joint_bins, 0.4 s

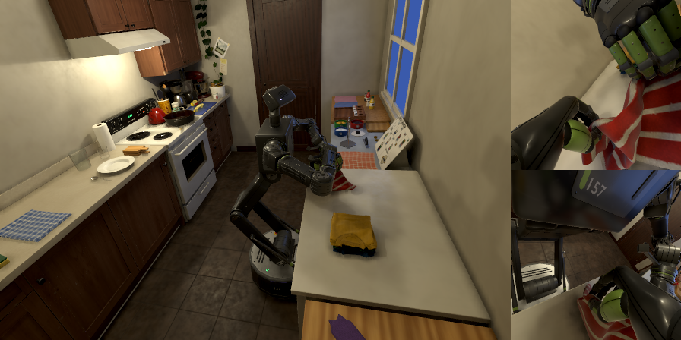R joints 82 40 -86 129 109 -65 -42, 244 -41 955, -2 -1 -100, -59 81 0, 0, tips 17 43 122, 22 59 126, 5 58 124, -13 54 122, -28 56 109. L joints 44 62 -71 144 20 -48 50, 354 81 921, 27 -25 -93, -68 64 -37, 0, tips 16 -44 121, 21 -59 125, 4 -58 124, -13 -54 122, -28 -56 110. Torso joints 412. Base. Camera 335 -1423 1795, -27 83 -49, 96 25 -11

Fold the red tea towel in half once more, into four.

132 134 139 114 153 104 93 0 128 128 128 128 128 128 128 128 128 128 128 128 128 128 128 175 98 135 119 194 74 119 0 128 128 128 128 128 128 128 128 128 128 128 128 128 128 128 128 128 128 128
